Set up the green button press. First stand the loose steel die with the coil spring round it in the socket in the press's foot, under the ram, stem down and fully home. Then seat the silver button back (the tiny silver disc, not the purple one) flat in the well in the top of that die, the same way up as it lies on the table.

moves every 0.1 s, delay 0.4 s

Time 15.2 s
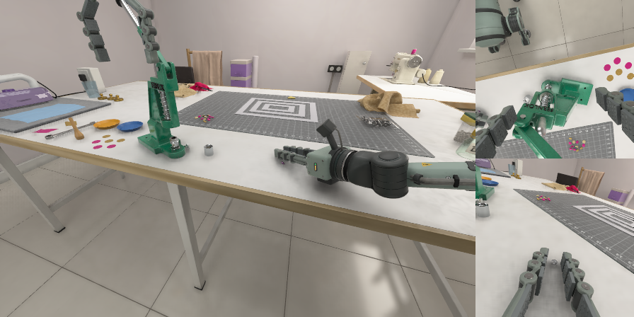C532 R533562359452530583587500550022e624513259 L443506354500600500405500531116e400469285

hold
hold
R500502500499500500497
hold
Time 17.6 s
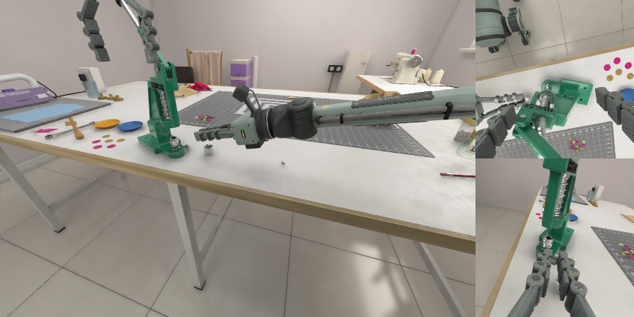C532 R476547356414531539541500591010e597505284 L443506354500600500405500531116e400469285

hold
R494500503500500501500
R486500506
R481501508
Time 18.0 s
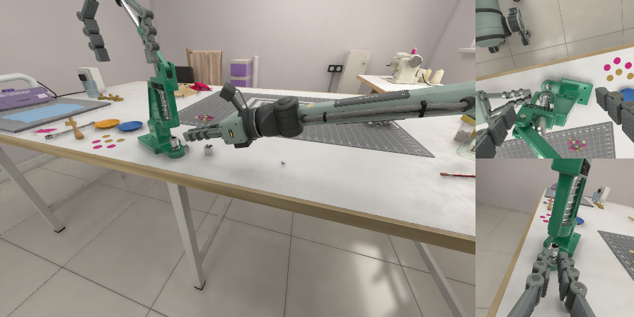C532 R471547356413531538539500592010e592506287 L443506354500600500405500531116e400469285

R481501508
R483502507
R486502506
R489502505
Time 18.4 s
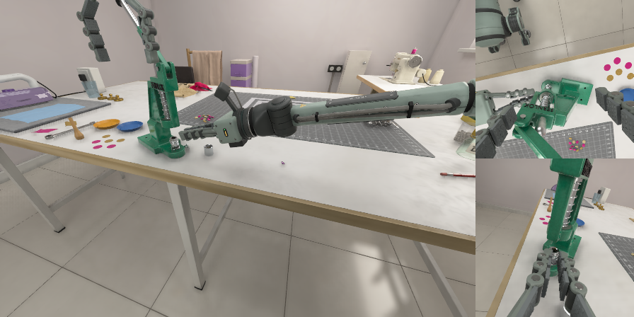C532 R467547358412531537539500592010e590507288 L443506354500600500405500531116e400469285

R492502504
R495502502
R498501501
R500501500
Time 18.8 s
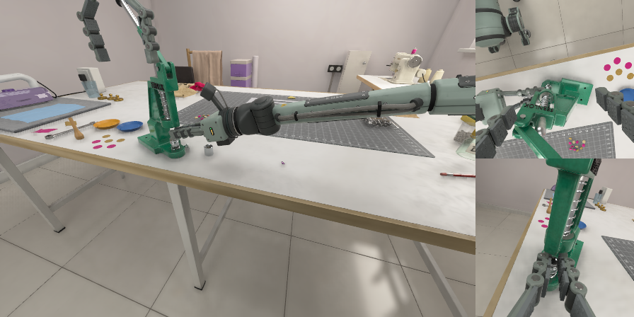C532 R460548361412531537539500592010e582507292 L443506354500600500405500531116e400469285

R500502500
R500502500
hold
hold
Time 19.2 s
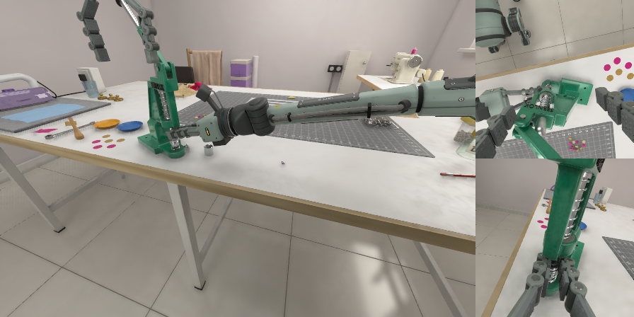C532 R458549362412531537539500592010e580508293 L443506354500600500405500531116e400469285

R500504500
R500507500
R500508500
R500508500
R501509500
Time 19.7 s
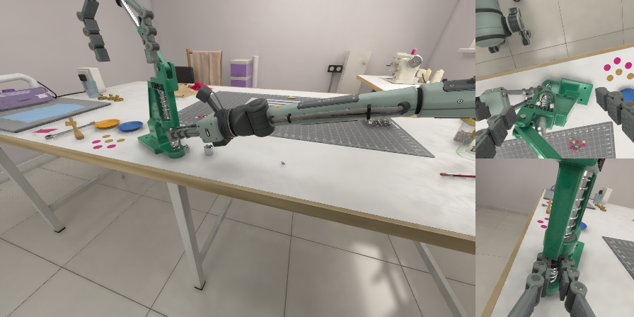C532 R458549362412530538539500592010e580509293 L443506354500600500405500531116e400469285

R501508500
R500508500
hold
hold
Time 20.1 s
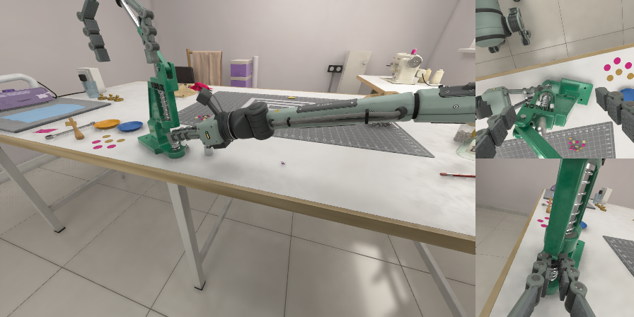C532 R458551362412530538539500592010e580511294 L443506354500600501405500531116e400469285

R500509500499500498505
hold
hold
R500508500
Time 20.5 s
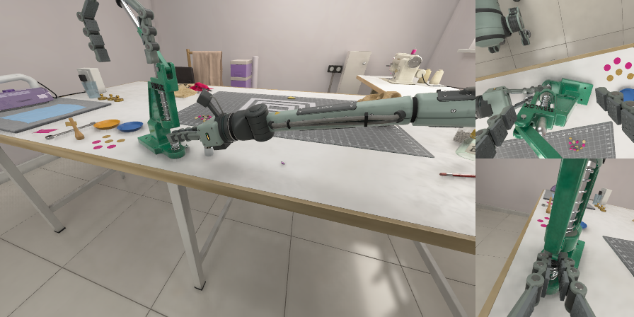C532 R458551362412529538539499592010e581512294 L443506354500600501405500531116e399469285

R500505500
R500502500
R500498500
R500496500499500499500
R501497500
R502497499499500499525
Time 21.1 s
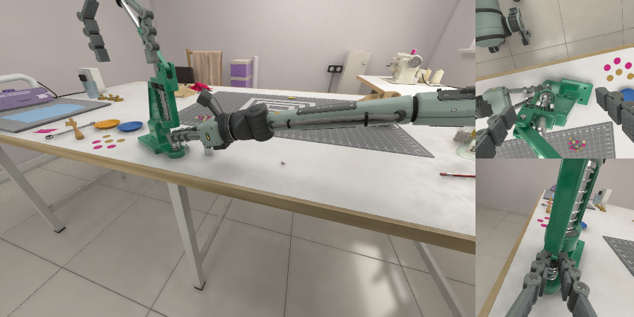C532 R458551362412530538540499592014e580511294 L443506354500600500405500531116e400469285

R506496497
R510496496
R515496494
R519494491
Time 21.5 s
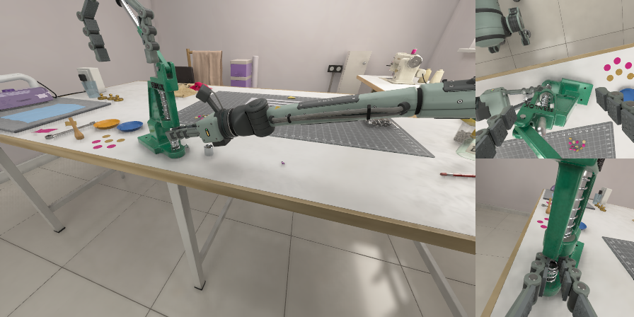C532 R458549362413530538540500592015e580509293 L443506354500600500405500531116e400469285

R522489491
R522486491
R520486491e517487486
R517487493e513488488
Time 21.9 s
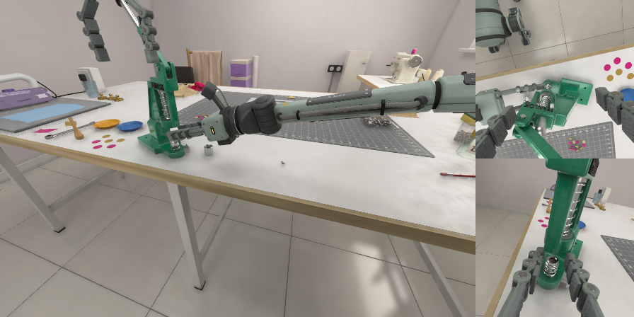C532 R462547360413531538540500592039e584506291 L443506354500600500405500531116e400469285

R511491495e509492492
R506494497e505495495
Re502498498
hold
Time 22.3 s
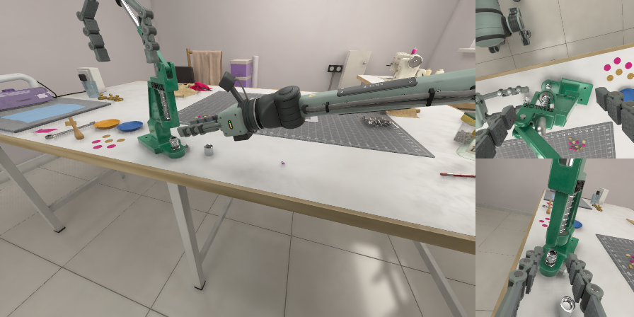C532 R472542356413531538540500592040e592501285 L443506354500600500405500531116e400469285

hold
hold
hold
R500500500
